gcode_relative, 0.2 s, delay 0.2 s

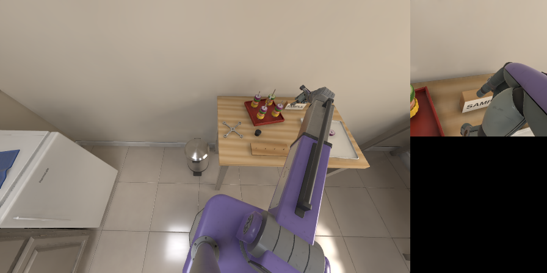R 854 -83 131, 13 37 -92, 94 -34 0, 27, tips 15 15 122, 15 79 123, 7 36 82, -9 31 75, -18 32 66. Base. Camera 20 196 810, 49 19 -85, 36 -93 0

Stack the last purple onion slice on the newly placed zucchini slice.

G91 G1 X-10.7 Y-46.5 Z-6.3 A-1.0 B0.3 C0.0 S26.9
M100 (ring) 0.1 -0.1 1.4
M100 (little) -0.2 0.5 1.1
